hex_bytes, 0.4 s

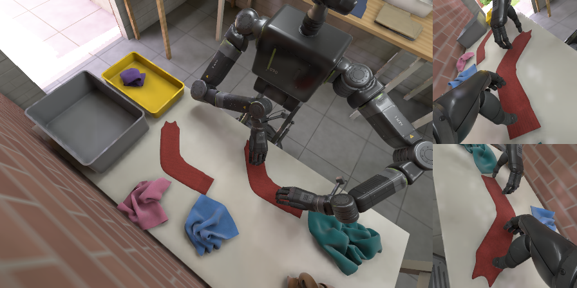R 243 850 361, 0 100 -1, 9 -1 -100, 75, tips 15 2 124, 21 91 126, 4 92 125, -13 92 122, -27 93 108. L 365 849 160, -2 100 1, 88 2 -47, 75, tips 15 -2 124, 21 -92 125, 4 -92 125, -12 -93 122, -27 -90 109. Base. Camera 892, 6 90 42, 100 -7 0

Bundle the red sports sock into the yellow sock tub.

7FE8008C380080080037F8008008008008008008008008008008008007F280D7F480280E8C480080080037E800800800800800800800800800800800800800800800800800800
